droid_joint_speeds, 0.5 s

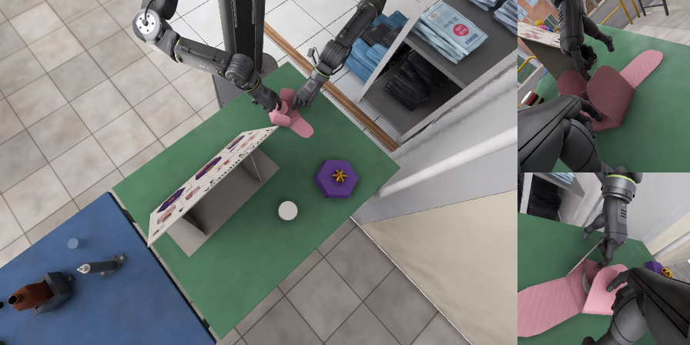R joints 61 36 -73 92 72 -56 -8, 536 -64 840, -3 -3 -100, 50 86 -4, 46, tips 13 2 99, 13 84 101, 5 37 62, -9 34 55, -18 33 50. L joints 64 38 -81 92 73 -48 -8, 537 74 814, -1 3 -100, -51 86 3, 46, tips 13 0 101, 12 -80 102, 5 -36 62, -8 -34 56, -18 -33 50. Torso joints 691. Base. Camera 1005 -240 1652, -27 10 -96, 26 96 2

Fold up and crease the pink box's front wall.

[-0.03, 0.02, 0.00, -0.01, 0.00, 0.03, -0.04, 0.44, 0.000, 0.000, 0.000, 0.000, -0.007, 0.002, 0.000, 0.000, 0.000, 0.000, 0.000, 0.000, 0.000, 0.000, 0.000, -0.01, 0.08, 0.02, 0.05, 0.02, -0.01, -0.02, 0.47, 0.000, 0.000, 0.000, -0.003, -0.013, -0.002, 0.000, 0.000, 0.000, 0.000, 0.000, 0.000, 0.000, 0.000, 0.000, 0.001, 0.000, 0.000, 0.000]
